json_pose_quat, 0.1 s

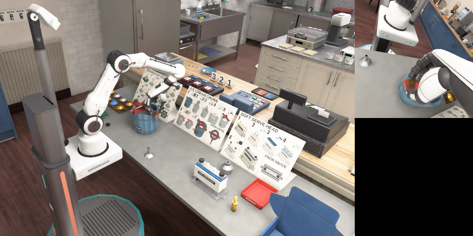R 517 -6 196, -1 0 -100, -84 55 1, 32, tips 21 40 177, 33 93 178, 8 94 178, -14 57 94, -30 55 85. Base. Camera -504 -1229 1133, 60 60 -53, 72 -69 4
{"arm": {"position": [0.517, -0.006, 0.196], "rotation": [0.004, 0.476, -0.879, -0.001], "gripper": 0.032, "thumb": [0.021, 0.040, 0.177], "index": [0.033, 0.093, 0.178], "middle": [0.008, 0.094, 0.178], "ring": [-0.014, 0.057, 0.094], "little": [-0.030, 0.055, 0.085]}, "base": [0.000, 0.000, 0.000]}

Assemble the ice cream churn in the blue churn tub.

{"arm": {"position": [0.517, -0.006, 0.201], "index": [0.033, 0.092, 0.178], "middle": [0.009, 0.094, 0.178], "little": [-0.030, 0.056, 0.085]}}
